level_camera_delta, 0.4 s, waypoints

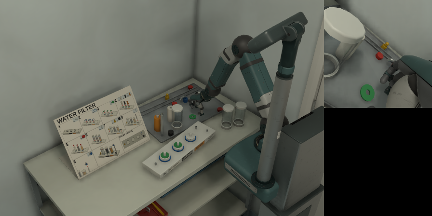R 165 1313 1682, 0 100 -1, -51 1 86, 32, tips 15 15 108, 15 79 109, 6 44 74. Base. Camera 1378, -1 61 79, 100 1 0

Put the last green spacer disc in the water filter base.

R491521530500501500501t500499501i500500500m500500499
